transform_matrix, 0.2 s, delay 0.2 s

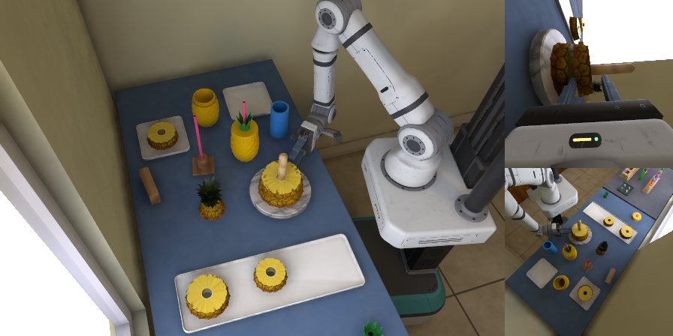R 403 -55 87, 56 83 -5, 3 4 100, 47. Camera 583 747 1162, -4 -59 -81, -100 7 0
matrix: -0.827 0.028 0.562 0.403 0.563 0.044 0.826 -0.055 -0.002 0.999 -0.052 0.087; gripper: 0.047

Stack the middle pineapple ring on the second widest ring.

matrix: -0.778 0.192 0.598 0.423 0.613 0.023 0.790 -0.081 0.138 0.981 -0.135 0.134; gripper: 0.046
